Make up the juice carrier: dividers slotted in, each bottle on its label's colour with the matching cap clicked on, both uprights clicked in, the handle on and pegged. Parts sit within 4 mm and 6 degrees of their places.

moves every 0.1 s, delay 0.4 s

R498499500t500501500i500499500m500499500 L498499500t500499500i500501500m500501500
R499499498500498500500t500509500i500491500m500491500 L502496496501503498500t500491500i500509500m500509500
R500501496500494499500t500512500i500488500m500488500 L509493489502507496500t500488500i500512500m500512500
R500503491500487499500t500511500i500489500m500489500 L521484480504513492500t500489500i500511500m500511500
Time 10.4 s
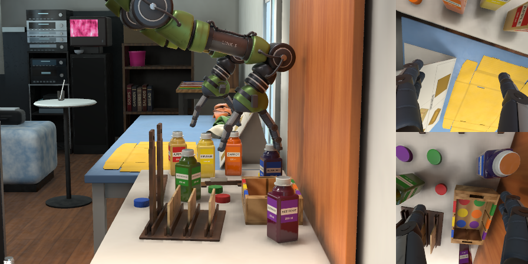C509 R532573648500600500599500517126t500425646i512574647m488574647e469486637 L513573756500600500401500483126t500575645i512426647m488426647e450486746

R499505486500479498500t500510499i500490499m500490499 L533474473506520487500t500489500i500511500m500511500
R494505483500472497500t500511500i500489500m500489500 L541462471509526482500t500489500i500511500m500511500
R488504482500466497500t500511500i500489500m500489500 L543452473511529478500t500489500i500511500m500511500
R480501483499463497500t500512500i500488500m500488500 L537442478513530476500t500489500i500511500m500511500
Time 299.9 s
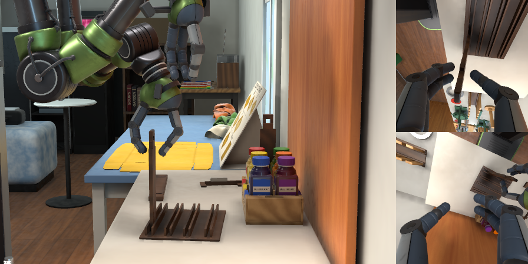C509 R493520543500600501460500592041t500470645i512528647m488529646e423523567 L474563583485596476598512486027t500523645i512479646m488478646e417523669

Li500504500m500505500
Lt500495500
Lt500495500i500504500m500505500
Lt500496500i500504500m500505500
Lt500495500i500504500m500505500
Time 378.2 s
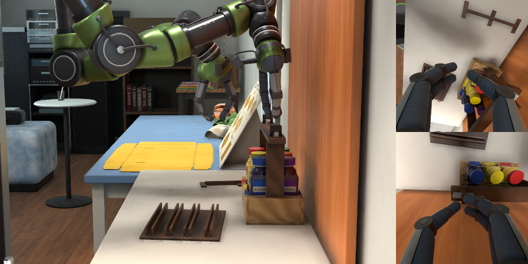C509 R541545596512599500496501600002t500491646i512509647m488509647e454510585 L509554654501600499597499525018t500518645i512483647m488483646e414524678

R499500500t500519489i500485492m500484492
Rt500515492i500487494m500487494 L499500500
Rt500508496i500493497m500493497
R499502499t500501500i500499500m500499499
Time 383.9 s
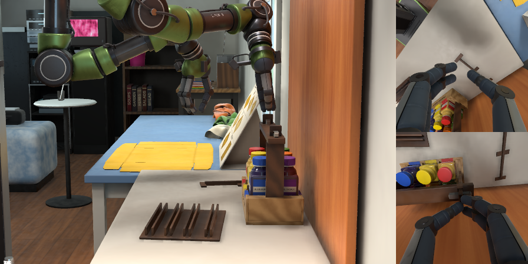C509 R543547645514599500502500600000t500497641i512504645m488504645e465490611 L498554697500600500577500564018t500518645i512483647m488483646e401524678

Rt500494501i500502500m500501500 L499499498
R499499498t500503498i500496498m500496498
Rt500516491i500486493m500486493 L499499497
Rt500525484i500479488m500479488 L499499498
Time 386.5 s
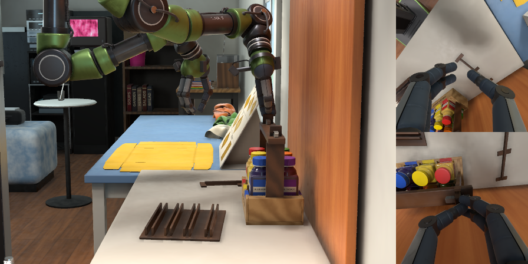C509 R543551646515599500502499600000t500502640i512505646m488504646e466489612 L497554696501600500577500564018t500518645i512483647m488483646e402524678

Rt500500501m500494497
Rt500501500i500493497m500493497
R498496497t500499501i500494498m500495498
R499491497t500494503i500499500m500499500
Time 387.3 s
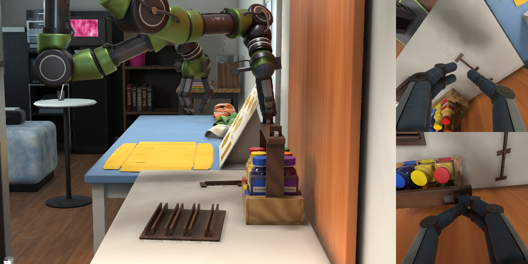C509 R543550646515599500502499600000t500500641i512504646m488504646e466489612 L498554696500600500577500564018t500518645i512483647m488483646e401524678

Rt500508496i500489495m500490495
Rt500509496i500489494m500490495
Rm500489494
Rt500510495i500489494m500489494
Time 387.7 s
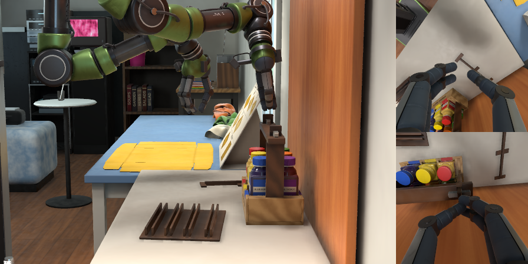C509 R543545645515599500502499600000t500500641i512502646m488502645e465490612 L498554696500600500577500563018t500518645i512483647m488483646e401524678

Rt500505497i500493496m500493496
R499499496t500498501i500498499m500498499
R500499490501500500500t500494502i500501500m500501500
R501499480503500499500i500501500m500501500
R503498466505500498500m500501500
R503498451506499497500t500496502
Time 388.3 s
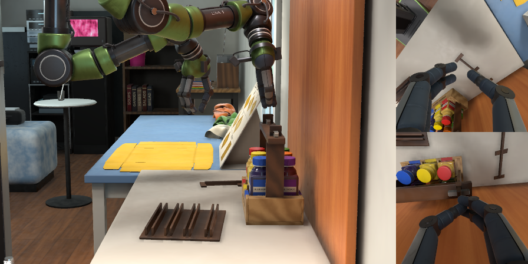C509 R543545645515599500502499600000t500500641i512502646m488502645e465490612 L498554696500600500577500564018t500518645i512483647m488483646e401524678

R504497435506498496500
R502497425505497496500i500501500
R499497419503495496500m500501500
R495498419500495498500
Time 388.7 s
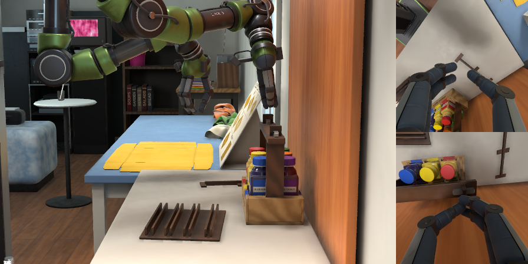C509 R544545640516599503502496600000t500498642i512503646m488503646e463496606 L498554697500600500577500564018t500518645i512483647m488483646e401524678

R490499423496496502500t500495501
R488500434494499504500
R488502451492504505500m500502501
R491505469493507504500t500496502m500502501
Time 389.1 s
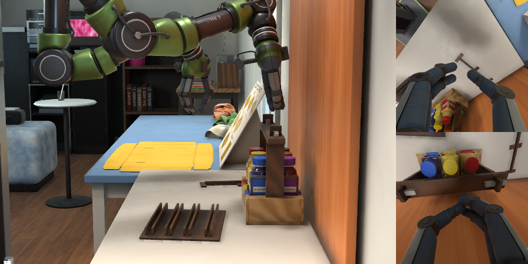C509 R545544618519598509498491600000t500498642i512503646m488503646e457506592 L498554696500600500577500564018t500518645i512483647m488483646e401524678

R494509484
R497510493
hold
Rt500503499i500497499m500497499
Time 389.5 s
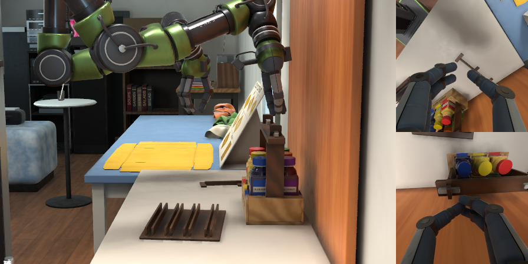C509 R542544598516599504498496600000t500496642i512503646m488503646e454510585 L498554696500600500577500564018t500518645i512483647m488483646e401524678

Rt500514492i500488494m500488493
R499500500t500523485i500480489m500480488
Rt500518489i500484491m500483491
Rt500510494i500490495m500490495
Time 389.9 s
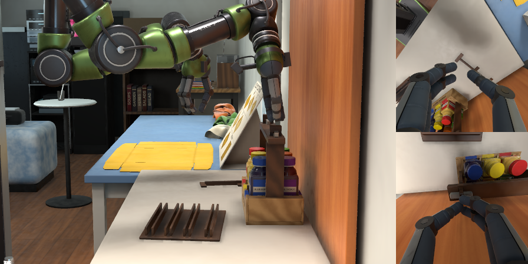C509 R541547595514599500502500600000t500494643i512504646m488505646e454510585 L498554696500600500577500564018t500518645i512483647m488483646e401524678

Rt500503499i500496498m500496499
Rt500497502i500501501m500501501
Rt500493503i500504502m500504502
R499499500
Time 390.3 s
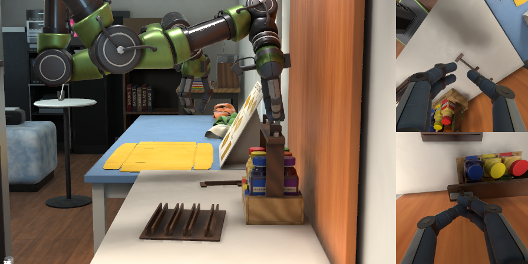C509 R541547595514599500502500600000t500499640i512500645m488501645e454510585 L498554696500600500577500564018t500518645i512483647m488483646e401524678

Ri500503501
hold
R498500500t500503499i500498499m500497499
Rt500515493i500488494m500488494
Rt500525485i500480488m500480488
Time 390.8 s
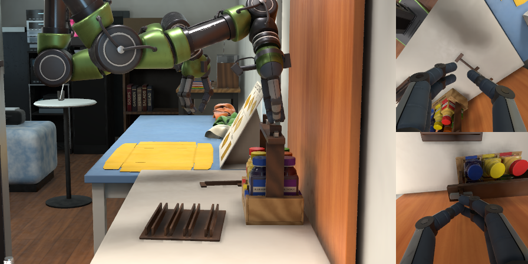C509 R542547595514599500502500600000t500493643i512504646m488504646e454510585 L498554696500600500577500564018t500518645i512483647m488483646e401524678

Rt500522486
R499501500t500513492i500488493m500488493
R499503500t500505497i500494497m500494497
R499505500t500499501i500499500m500499500
R499506499t500494503i500504502m500504502
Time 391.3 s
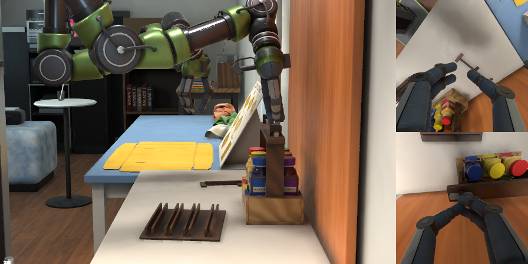C509 R541547595514599500502500600000t500500640i512500644m488500644e454510585 L498554696500600500577500564018t500518645i512483647m488483646e401524678

R499507499t500494503
R499508499i500504502
R499510499t500495502m500502501
R499512499
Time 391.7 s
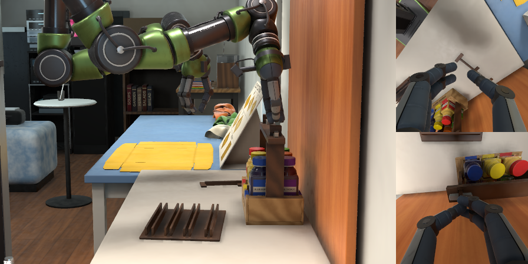C509 R541548596514599500502500600000t500498641i512501645m488502645e454510585 L498554696500600500577500564018t500518645i512483647m488483646e401524678

R499514499
R499515499t500497501i500507504
R500500499t500507497i500500501m500493496
R499500498t500517490i500491496m500484491
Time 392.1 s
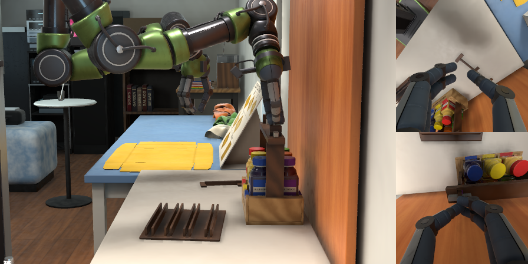C509 R541549596514599500502500600000t500495642i512499643m488504646e454510585 L497554696501600500577500564018t500518645i512483647m488483646e401524678

Rt500523486i500485493m500479488
Ri500484492
Rt500519489
Rm500483490
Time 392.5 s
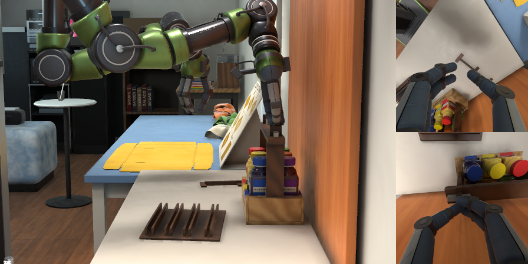C509 R541549596514599500502500600000t500496641i512499642m488503645e454510585 L497554696501600500577500564018t500518645i512483647m488483646e402524678

R499498498t500517490i500485492m500484491
R499493498t500511494i500490495m500489494
R499487498t500506497i500494498m500494497
R499482499t500500501i500499500m500498499
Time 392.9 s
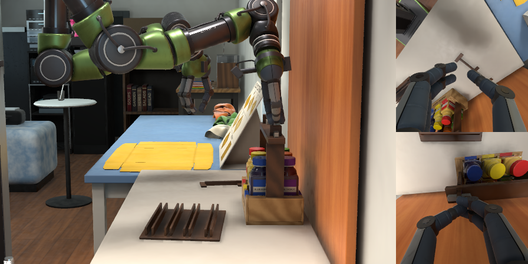C509 R542549596514599500502500600000t500500639i512499643m488499644e454510585 L498554696500600500577500564018t500518645i512483647m488483646e401524678

R498483500t500494503i500504502m500503502
R498488500t500493503i500504502m500503502
Rt500494502m500503501
Ri500503501
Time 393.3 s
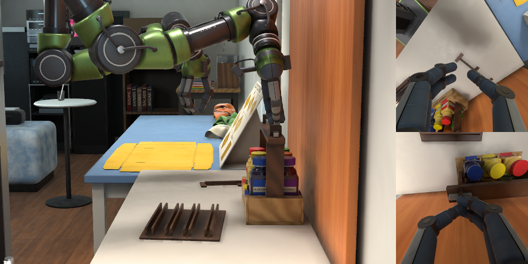C509 R542547595514599500502500600000t500499640i512500644m488501645e454510585 L498554696500600500577500564018t500518645i512483647m488483646e401524678

hold
hold
Rt500508496i500493496m500492496
R499500503t500508497i500494497m500494497
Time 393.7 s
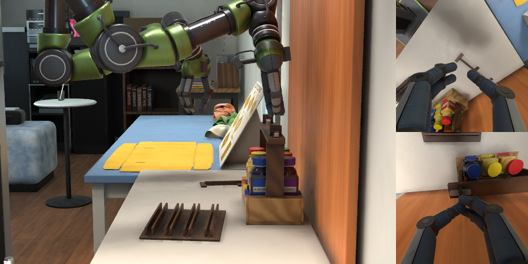C509 R541543596514599500502500600000t500495642i512503646m488504646e455509585 L498554696500600500577500564018t500518645i512483647m488483646e401524678

R499501510t500493501i500509501m500509501
R499502517t500473503i500525502m500524502
R499504523t500467503i500529502m500529502
R499504525499500500500i500526501m500526501
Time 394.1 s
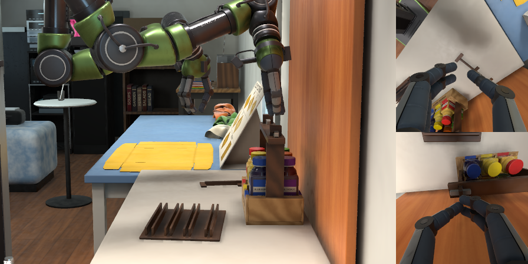C509 R541543596514599500502500600000t500496642i512503645m488503645e455509585 L498554696500600500577500564018t500518645i512483647m488483646e401524678

R500505526i500515500
R500504526500500501500m500508499
R500505525m500503499
R500506525500500502500
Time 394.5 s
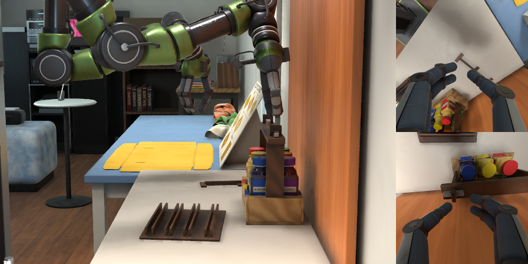C509 R542544602514599500502500600046t500466645i512530648m488529648e455508588 L498554696500600500577500564018t500518645i512483647m488483646e401524678

R500506524500500503500
R499507523500500503500t500501501i500499500m500499500
R500507523501500503500
R500508522501500503500i500499499
